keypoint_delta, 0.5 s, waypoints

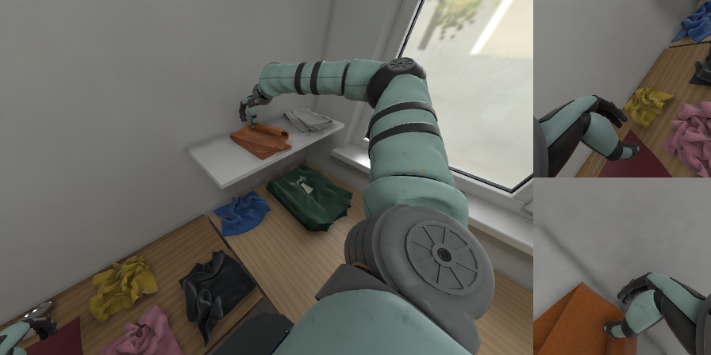R -65 275 632, -9 99 10, -64 -14 76, 41, tips 12 12 105, 18 66 105, 4 66 105. L -425 478 45, 0 100 0, 47 0 -88, 36, tips 13 -15 104, 17 -64 105, 3 -63 105. Base. Head -40 40. Camera 1531, 1 65 76, 100 -1 0

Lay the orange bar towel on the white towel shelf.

R523446481505500495501501503t500499499i500500500m500500500 L500500500502500496498500504t500500500m500500500 B500500500 E501500
